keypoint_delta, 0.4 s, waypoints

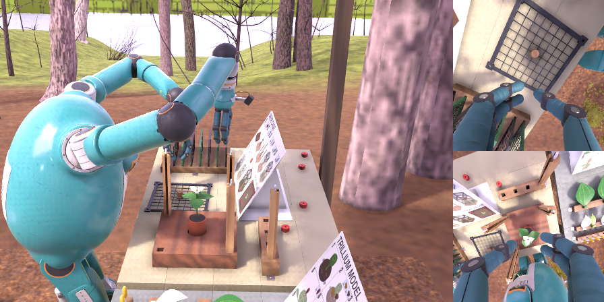R 4 578 1425, 0 100 0, -23 0 -97, 38, tips 0 -28 146, 12 27 147, -12 27 147. L -169 830 1826, 0 100 -2, -91 -1 -42, 15, tips 0 17 146, 12 -15 147, -12 -15 147. Base. Camera 974, 1 40 92, 100 -2 0

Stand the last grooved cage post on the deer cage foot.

R592522433542500471459500525t500500500i500500500m500501500 L500500500496500498504500502t500500500i500499500m500499500 B500500500
